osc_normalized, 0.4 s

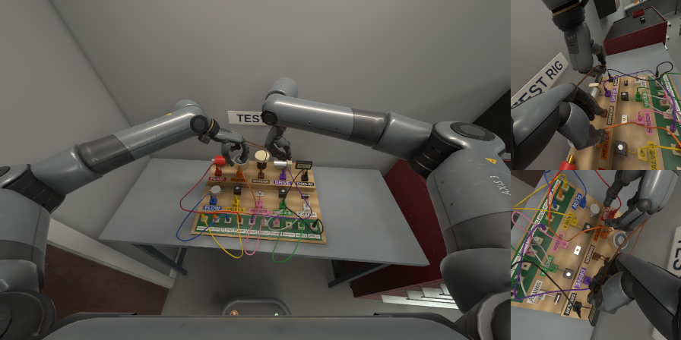R 574 -110 215, -12 -61 -78, 35 71 -61, 3, tips 17 36 123, 24 57 125, 6 53 125, -14 43 56. L 562 66 203, -18 -10 -98, -52 86 0, 27, tips 17 -25 123, 25 -69 125, 6 -68 125, -13 -40 67. Base. Head 0 49. Camera 129 1 642, 66 0 -75, 0 -100 0

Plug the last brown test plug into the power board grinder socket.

[-0.065, 0.361, 0.079, 0.313, 0.173, -0.041, 1.00, 0.000, 0.006, 0.000, 0.000, 0.000, 0.000, 0.000, 0.000, 0.000, 0.000, 0.000, 0.000, 0.000, 0.000, 0.000, 0.000, 0.000, 0.000, 0.44, 0.000, 0.000, 0.000, 0.000, 0.000, 0.000, 0.000, 0.000, 0.000, 0.000, 0.000, 0.000, 0.000, 0.000, 0.000, 0.000, 0.000]
